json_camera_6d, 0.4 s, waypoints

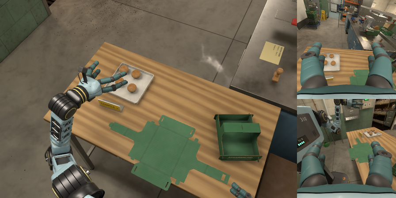R 237 327 808, -82 -36 44, 57 -63 53, 112, tips 19 -66 131, 19 66 131, -19 66 131, -19 -66 131. L -142 -95 974, 58 -54 61, 81 35 -47, 112, tips 19 66 131, 19 -66 131, -19 -66 131, -19 66 131. Base. Camera 1159, -3 -53 -85
{"right": {"position": [0.237, 0.327, 0.808], "rotation": [-0.085, -0.689, -0.719, 0.566, -0.627, 0.535], "gripper": 0.112, "thumb": [0.019, -0.066, 0.131], "index": [0.019, 0.066, 0.131], "middle": [-0.019, 0.066, 0.131], "ring": [-0.019, -0.066, 0.131]}, "left": {"position": [-0.142, -0.095, 0.974], "rotation": [-0.042, -0.763, -0.645, 0.813, 0.349, -0.466], "gripper": 0.112, "thumb": [0.019, 0.066, 0.131], "index": [0.019, -0.066, 0.131], "middle": [-0.019, -0.066, 0.131], "ring": [-0.019, 0.066, 0.131]}, "base": [0.000, 0.000, 0.000]}

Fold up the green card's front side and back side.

{"right": {"position": [0.238, 0.328, 0.807], "rotation": [-0.085, -0.689, -0.720, 0.566, -0.628, 0.534], "gripper": 0.112, "thumb": [0.019, -0.066, 0.131], "index": [0.019, 0.066, 0.131], "middle": [-0.019, 0.066, 0.131], "ring": [-0.019, -0.066, 0.131]}, "left": {"position": [-0.141, -0.095, 0.972], "rotation": [-0.041, -0.763, -0.645, 0.813, 0.350, -0.465], "gripper": 0.112, "thumb": [0.019, 0.066, 0.131], "index": [0.019, -0.066, 0.131], "middle": [-0.019, -0.066, 0.131], "ring": [-0.019, 0.066, 0.131]}, "base": [0.002, 0.005, 0.030]}
